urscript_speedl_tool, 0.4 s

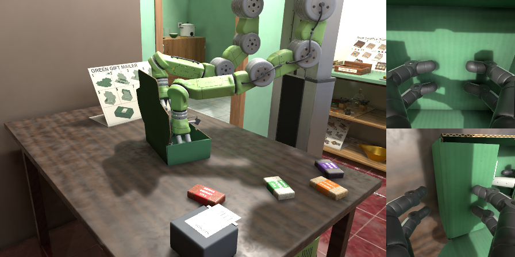R -111 459 1319, 13 95 -28, 40 -31 -87, 67, tips 18 -42 144, 18 41 144, -18 42 144, -18 -43 144. L -47 543 1171, -1 100 0, 42 0 -91, 40, tips 19 28 131, 18 -28 130, -18 -28 131, -18 28 130. Base. Camera 544, 1 35 94, 100 -2 0

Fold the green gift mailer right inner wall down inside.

speedl(in_tool([-0.002, -0.017, 0.070, 0.09, 0.00, 0.00]), a=5) # right
rq_move(111) # right
set_thumb([0.000, 0.000, 0.000]) # right
set_index([0.000, -0.003, 0.000]) # right
set_middle([0.000, -0.003, -0.001]) # right
set_ring([0.000, 0.000, 0.000]) # right
speedl(in_tool([0.000, 0.001, 0.000, 0.00, 0.00, 0.00]), a=5) # left
rq_move(164) # left
set_thumb([0.000, 0.000, 0.000]) # left
set_index([0.000, 0.000, 0.002]) # left
set_middle([0.000, 0.000, 0.000]) # left
set_ring([0.000, 0.000, 0.000]) # left
set_base([0.000, 0.000, 0.000])
